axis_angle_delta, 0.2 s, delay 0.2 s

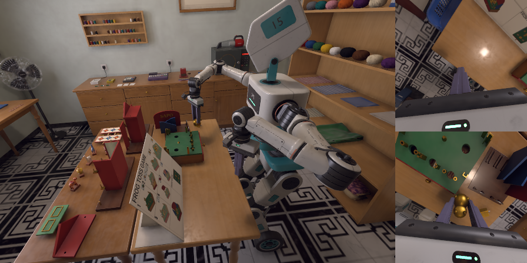R 445 -219 147, 0 0 -100, 47 -88 0, 43. L 290 341 193, 0 0 -100, 76 -64 0, 0. Base. Camera 458 908 759, -1 -85 -53, -100 4 -5

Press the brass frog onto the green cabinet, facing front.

right position: 7.0 8.2 4.0; rotation: 0.00 0.00 -1.00 13.6; gripper: 3.3
left position: 0.0 0.0 0.0; rotation: -0.96 -0.29 -0.03 0.1
base: 0.0 0.0 0.0
